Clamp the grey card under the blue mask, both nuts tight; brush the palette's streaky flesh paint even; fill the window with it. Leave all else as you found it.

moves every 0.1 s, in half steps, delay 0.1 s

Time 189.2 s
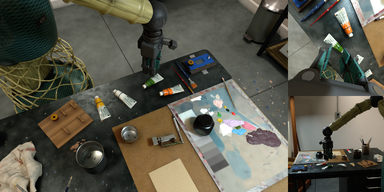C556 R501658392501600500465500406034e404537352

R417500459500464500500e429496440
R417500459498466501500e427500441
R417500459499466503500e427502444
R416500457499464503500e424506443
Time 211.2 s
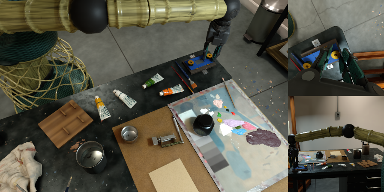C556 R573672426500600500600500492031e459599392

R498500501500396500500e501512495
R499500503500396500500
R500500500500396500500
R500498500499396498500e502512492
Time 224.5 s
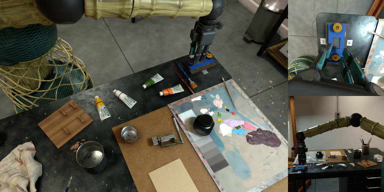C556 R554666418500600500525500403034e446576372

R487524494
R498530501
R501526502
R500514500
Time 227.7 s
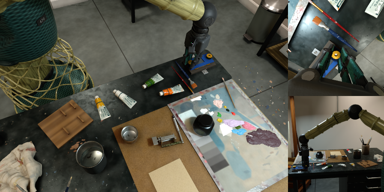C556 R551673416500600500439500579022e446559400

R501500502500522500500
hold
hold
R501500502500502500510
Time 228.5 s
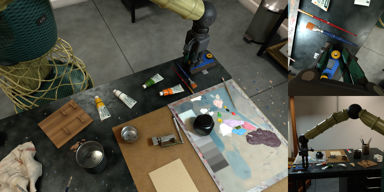C556 R551673416500600500447500585031e446559401

R499498498500458500500
R500500500500420500500e499514459
R500500500500402500500
R500500500502398499500
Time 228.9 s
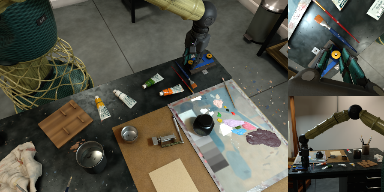C556 R551673416500600500412500548031e446561394

R499500503502400499500e499522452
R500500500500400500500
R499502498500400500500e500526458
R500500500500398500500
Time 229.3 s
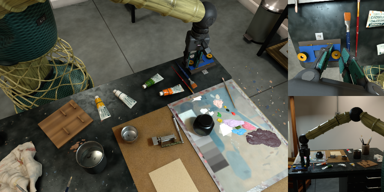C556 R551673416500600500403500474031e446566384

R500498500500398500500e498528462
R501498502502400499500
R500500500500400500500
R500500500499400498500e500528469
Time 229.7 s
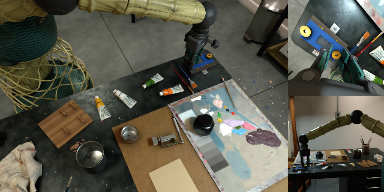C556 R551673416500600500441500419031e446571378

R500500500500400500500
R499502498500400500500
R500500500500398500500e498526473
R498500501502398499500
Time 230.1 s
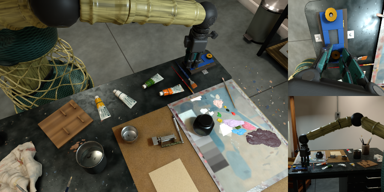C556 R551673416500600500523500403031e446578371

R499500498500400500500e500528477
R500500500499400498500
R501500502500398500500
R500500500500398500500e501528483
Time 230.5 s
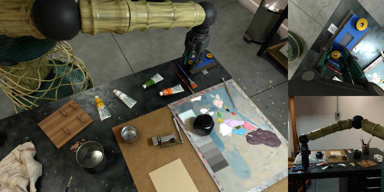C556 R551673416500600500584500446031e446583367

R498500501500398500500
R500496500502406499500
R500478500500440500500e494504490
R498462497500476500500e493490492
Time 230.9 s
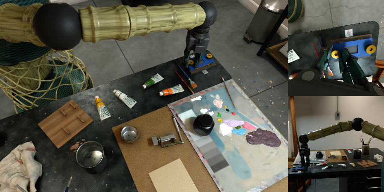C556 R551671416500600500600500507031e446587364

R491466489500484500500e486486485
R482480478500476500491
R480496470500468500500
R480500467500466500492
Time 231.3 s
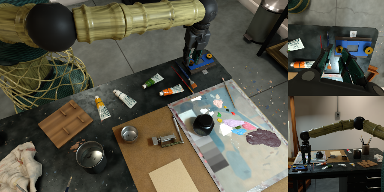C556 R548666412500600500597500524022e442585359

R479500473500468500500
R482502474500472500500
R487514482500482500500e491514477
R495524491500492500500
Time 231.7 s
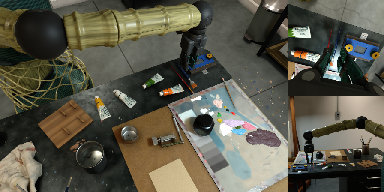C556 R544667406500600500590500543020e439586353

R499520498
hold
R498498501500500500500
hold
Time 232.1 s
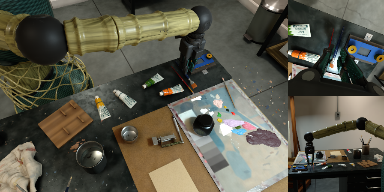C556 R544670406500600500590500544020e439587352

R501502502
R500516500
R500530500500498500500
R502532499
R500524500
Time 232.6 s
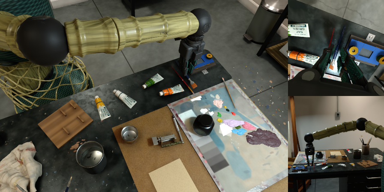C556 R544674406500600500589500545020e440589352

R500520500
R500520500
R500514500
hold
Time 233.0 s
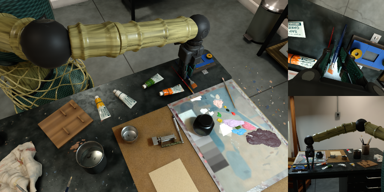C556 R544679406500600500589500545020e441591353

hold
R500498500500500500480
hold
hold
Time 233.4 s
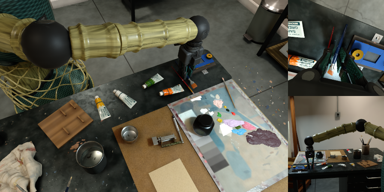C556 R544679406500600500589500545011e441591352

hold
hold
hold
R500476500e496494498
R502452499500502500500e490484495
